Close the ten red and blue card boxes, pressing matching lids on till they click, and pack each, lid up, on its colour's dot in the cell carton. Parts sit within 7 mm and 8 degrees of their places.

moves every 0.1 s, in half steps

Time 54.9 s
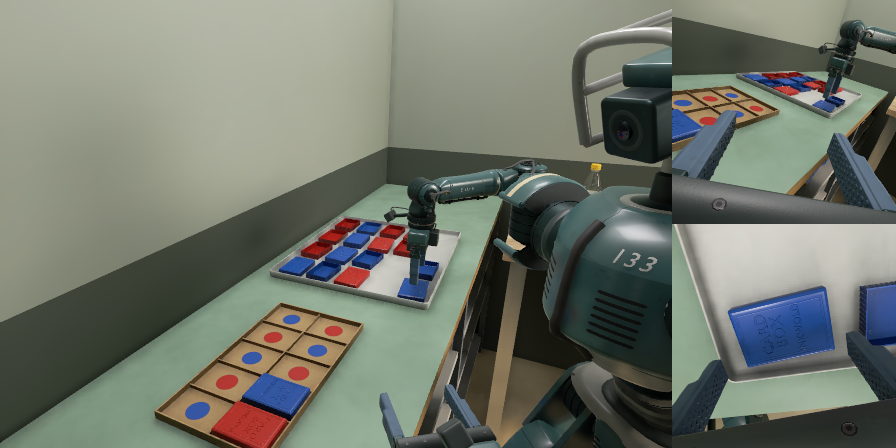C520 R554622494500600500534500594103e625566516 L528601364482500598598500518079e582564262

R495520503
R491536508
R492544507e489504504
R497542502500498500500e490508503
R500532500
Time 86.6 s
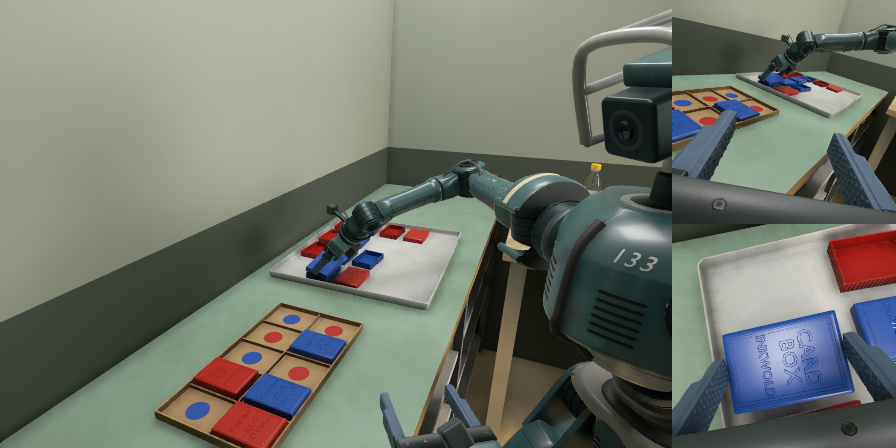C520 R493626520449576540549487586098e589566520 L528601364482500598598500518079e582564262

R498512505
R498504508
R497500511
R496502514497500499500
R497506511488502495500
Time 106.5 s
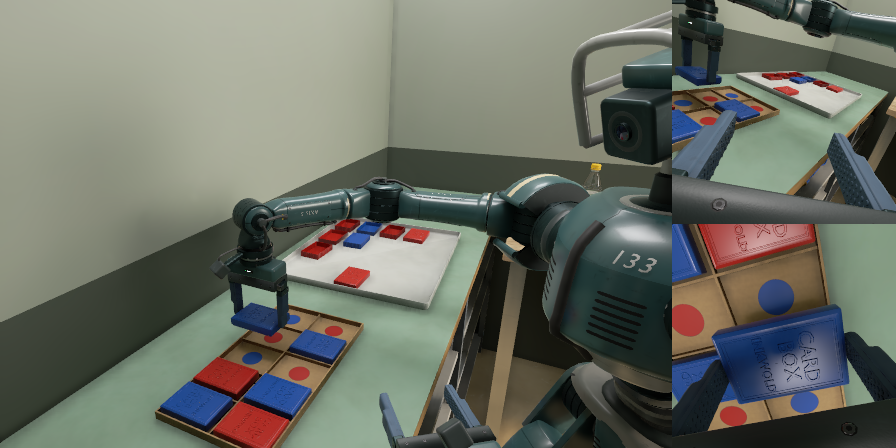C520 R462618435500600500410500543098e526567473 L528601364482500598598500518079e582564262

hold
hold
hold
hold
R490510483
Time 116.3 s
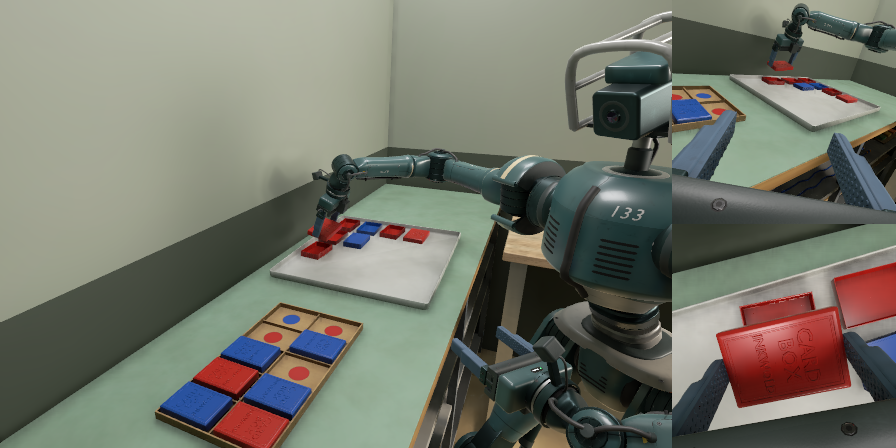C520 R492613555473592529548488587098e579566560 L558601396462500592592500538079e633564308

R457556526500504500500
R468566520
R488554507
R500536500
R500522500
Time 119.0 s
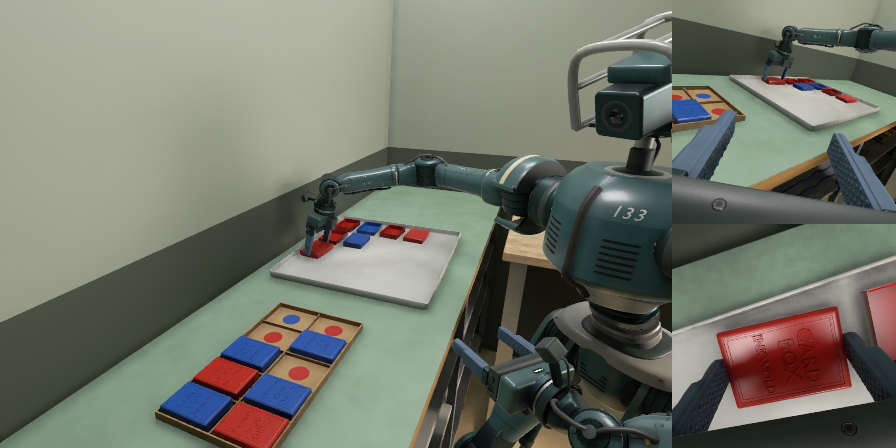C520 R485633561480597511549500587098e569569555 L559601396462500592592500538079e633564309

R500494500
R501462497498498497500
R497432483499486498500
R494424462500470500500
R489436428500458500500
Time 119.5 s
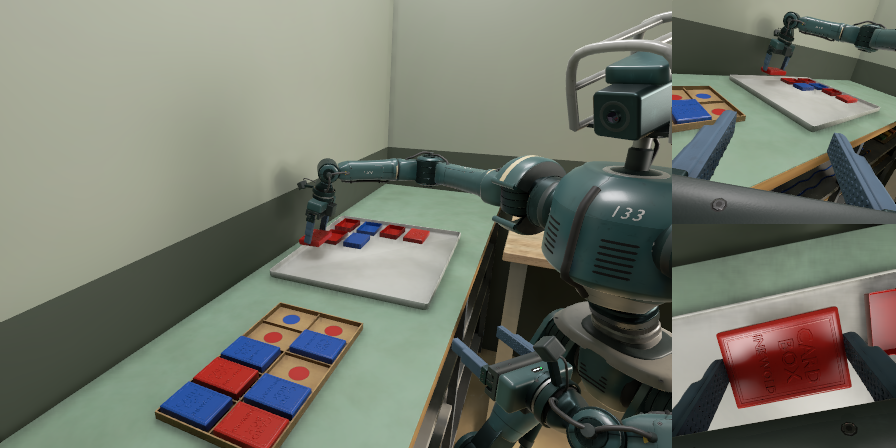C520 R484619556480598508535500594098e570568555 L558601396462500592592500538079e633564309

R484454399500452500500
R483466381500448500500
R483480376500448500500
R483490376500448500500e462498473
R485494375500448500500e457496469
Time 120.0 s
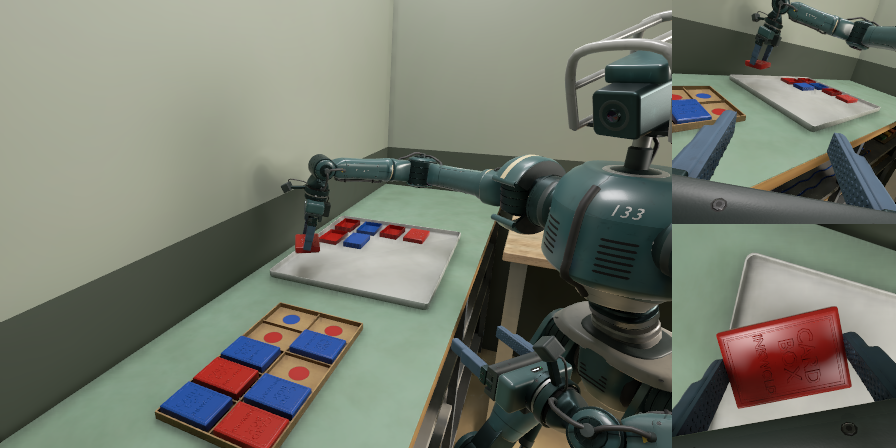C520 R480613526479598499492499600098e562568550 L558601396462500592592500538079e633563309

R485498375500448500500e453498462
R485502375500448500500
R484506374499448498500
R485508377499448498500
R485510377498448501500
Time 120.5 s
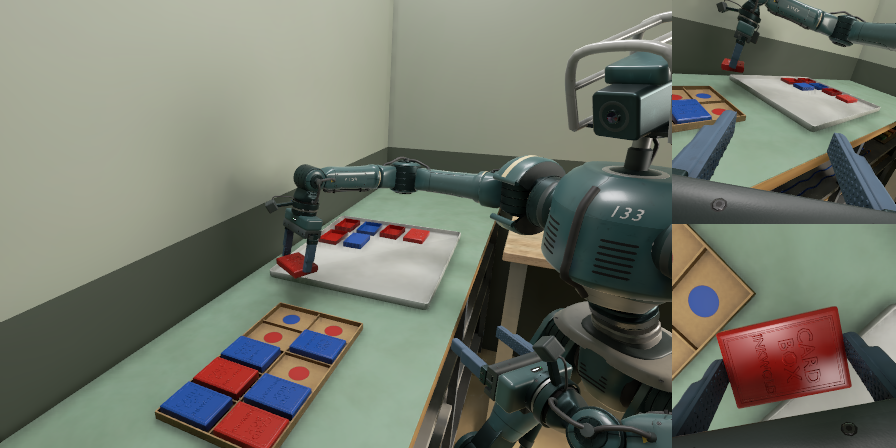C520 R475614489483598488441500580098e549568537 L558601396462500592592500538079e633564309

R486510379498448501500
R488510385500452500500
R486510395500456500500
R490510414498464501500
R493508431498472501500
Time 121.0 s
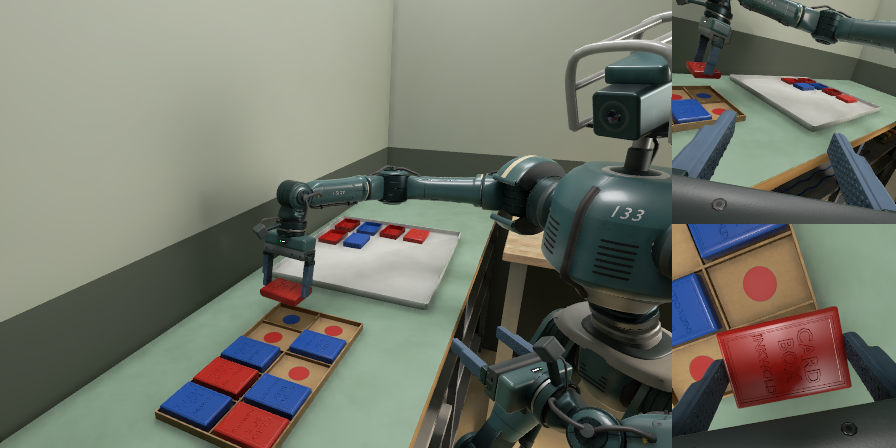C520 R472616463489598482415500552098e538570517 L558601396462500592592500538079e633564309

R494504453501480502500
R497502470501486502500
R498500485
R500500496
hold
hold
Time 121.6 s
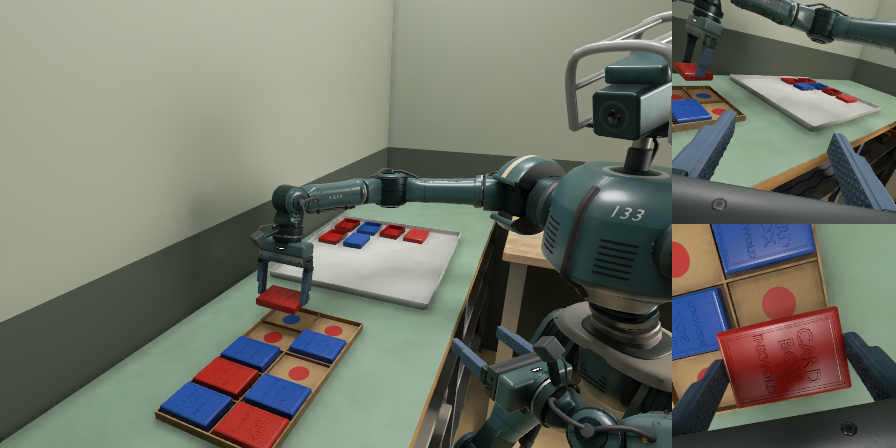C520 R472617455490598481410499543098e536571511 L558601396462500592592500538079e633564309

hold
R489508481
R480518461
R478534453
R478546457
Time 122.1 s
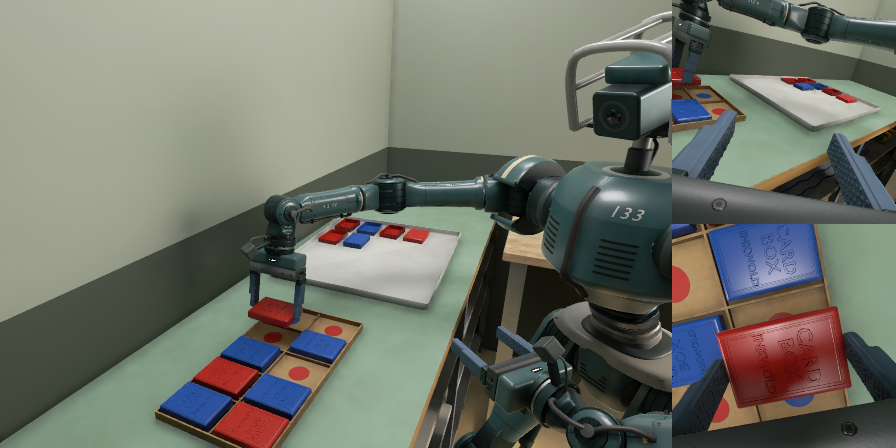C520 R468621448491598481410500543098e534572503 L558601396462500592592500538079e633564309

R486552476
R495548491
R500534500
R502522499
hold
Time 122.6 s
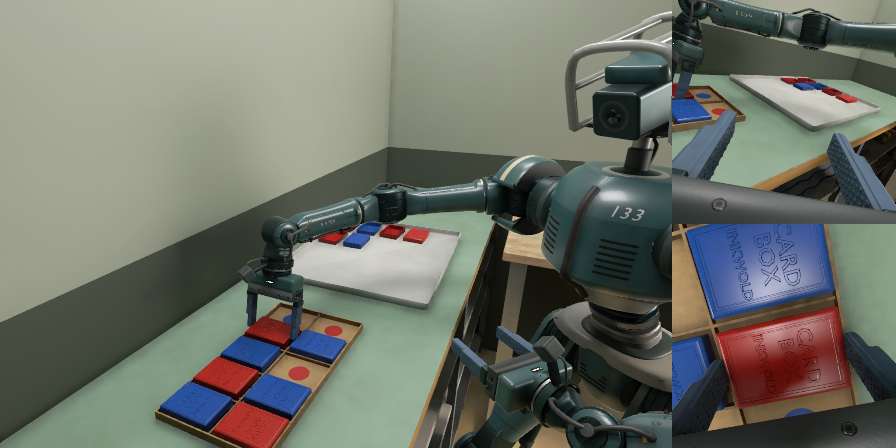C520 R466632445490598481410499543098e533576498 L558601396462500592592500538079e633564309

hold
R500500500
hold
R500500500500498500510
R500500500500498500505
R500498500
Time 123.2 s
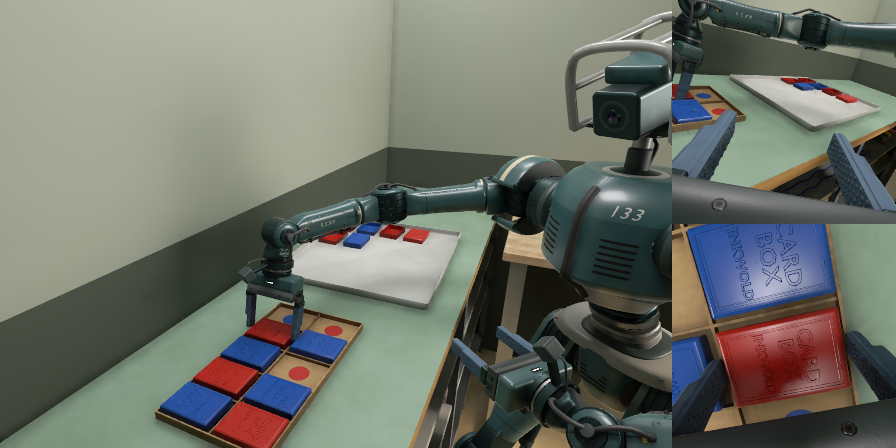C520 R466632445491598481409499542103e533577498 L558601396462500592592500538079e633564309

R500480500500502500500
R501458506500504500500
R511448531502514499500
R520448560502524496500
R532458590502532496500
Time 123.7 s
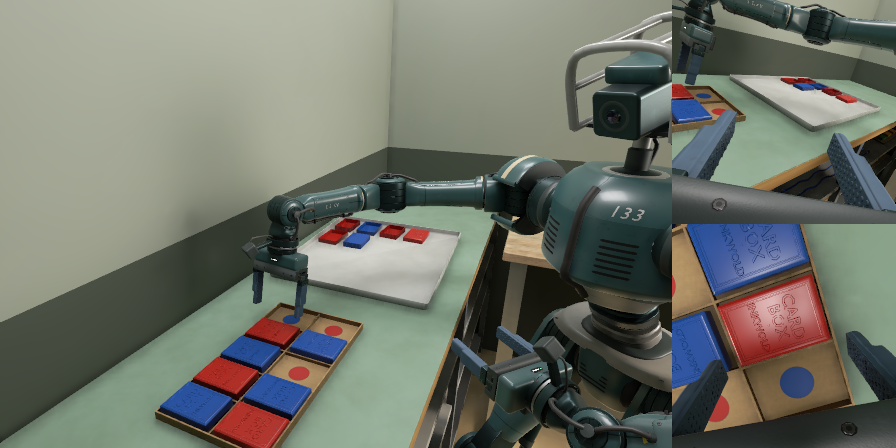C520 R470621454489598484416500554103e534572506 L558601396462500592592500538079e633564309

R541470608502536496500
R545482619504538495500
R547488623504540495500e551486602
R548494622504540495500
R549498624503540494500
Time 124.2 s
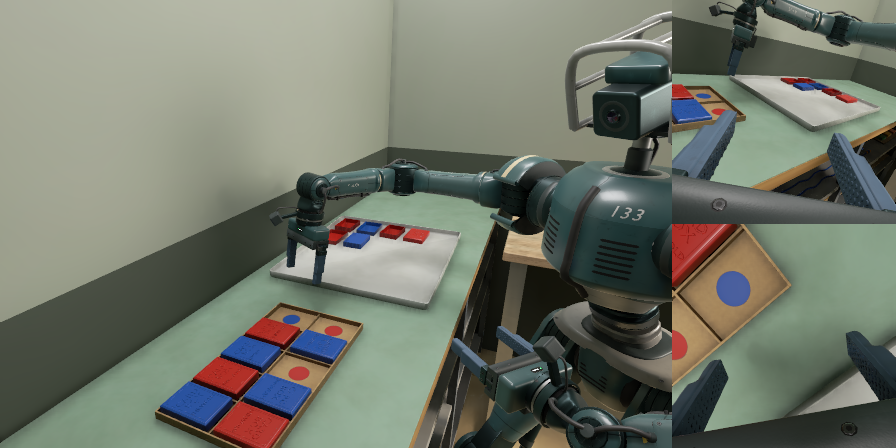C520 R481617483487599491438499578103e547569534 L558601396462500592592500538079e633564309

R548500625503538494500
R547500623503538494500
R549502624503540494500
R548504622502540495500
R548506622501538493500
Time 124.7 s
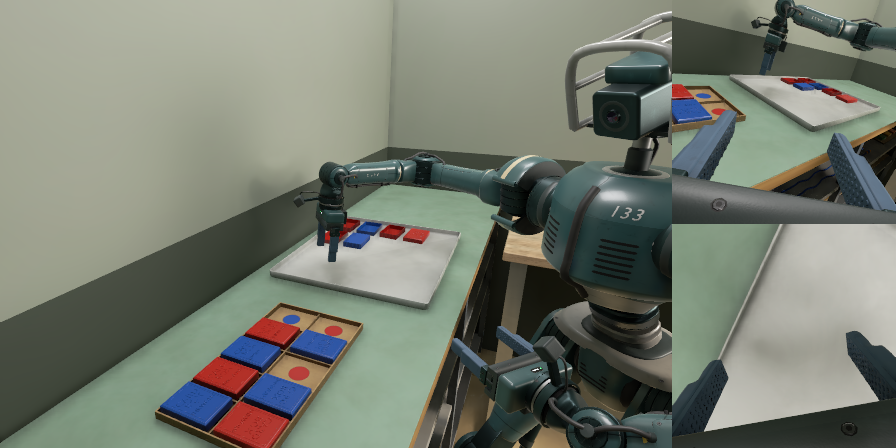C520 R494617516490599497471500596103e566568553 L558601396462500592592500538079e633564309

R548506622501538493500
R548508622502540495500
R548508622502540495500
R548510622501538493500
R549510619501538493500
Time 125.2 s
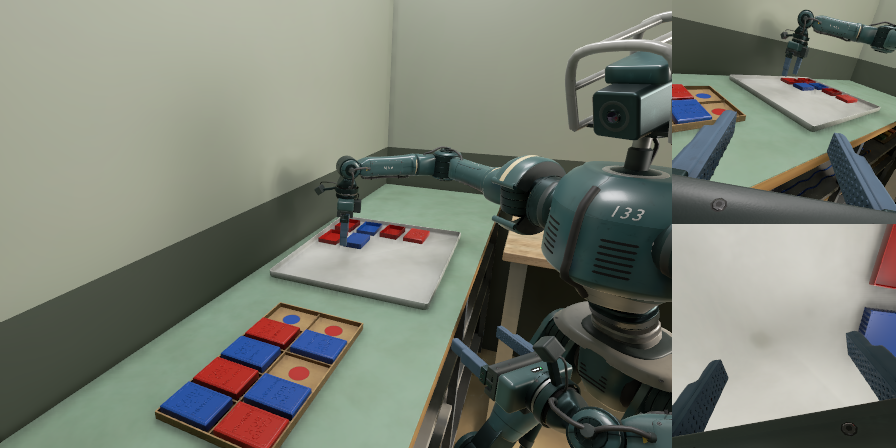C520 R509619553496600500511501599103e584565562 L558601396462500592592500538079e633564309

R546510614502538495500e546496516
R542508603500534496500e534502511
R535508586500528496500
R528508569501522497500
R520506548501516497500
